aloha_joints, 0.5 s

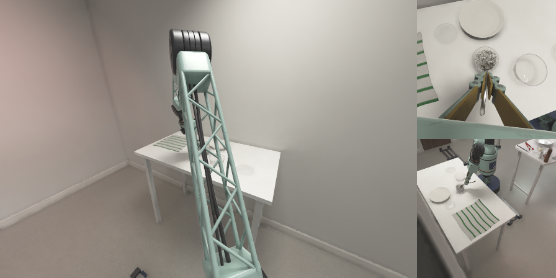R joints 44 34 91 -27 50 -92, 566 -675 994, -15 -34 -93, -91 42 0, 6. Torso joints 8. Base. Camera 25 129 1474, 45 -80 -39, -87 -49 0
[0.763, 0.600, 1.595, -0.473, 0.872, -1.609, 0.03, 0.008, 0.000, 0.000, 0.000]

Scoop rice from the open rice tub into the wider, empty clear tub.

[0.619, 0.605, 1.732, -0.980, 0.923, -1.094, 0.00, 0.008, 0.000, 0.000, 0.000]
